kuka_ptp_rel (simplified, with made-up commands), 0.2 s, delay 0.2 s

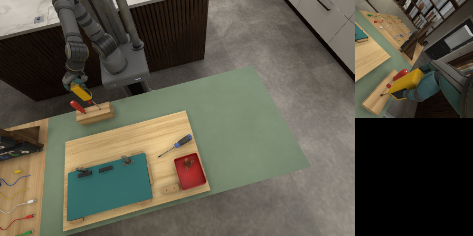R joints -36 -19 -34 120 -48 84 104, 339 -130 1130, -1 1 -100, -3 -100 -1, 36, tips 11 15 104, 16 63 105, 3 64 106. Torso joints 582. Base. Camera 919 245 1774, -43 4 -90, 25 96 -8

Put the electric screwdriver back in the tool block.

PTP_REL {A1 0.01, A2 1.25, A3 0.35, A4 0.96, A5 -0.27, A6 -0.59, A7 1.81}
GRIP(20.5)
SET_thumb({thumb_x 0.4, thumb_y -0.2, thumb_z 1.5})
SET_middle({middle_x -0.7, middle_y -1.4, middle_z -0.6})
